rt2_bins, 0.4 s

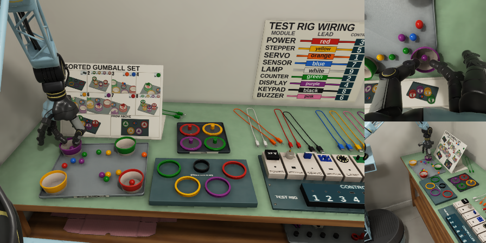R 733 242 65, 0 -1 -100, 9 100 0, 22, tips 0 -25 176, 30 96 176, 0 20 178, -30 99 175. Camera -47 -240 679, 84 7 -54, 9 -100 1

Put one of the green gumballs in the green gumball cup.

0 128 113 135 128 128 158 209 128 129 128 128 143 118 128 128 128 128 142 118
